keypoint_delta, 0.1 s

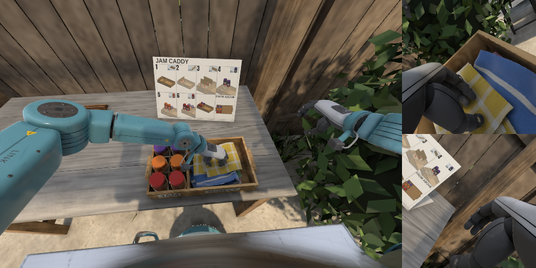R 355 371 330, -3 94 34, -8 -34 94, 50, tips 15 14 124, 21 79 125, 4 79 125. L 58 555 264, 6 100 0, -99 6 -9, 26, tips 15 -27 124, 21 -68 125, 4 -68 125. Base. Camera 1393, 0 80 60, 100 0 0

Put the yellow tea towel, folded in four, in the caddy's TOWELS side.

R500500500500501496500498505t500500500i500500500m500501500 L490501501495500500504500500t500501500i500500500m500500500
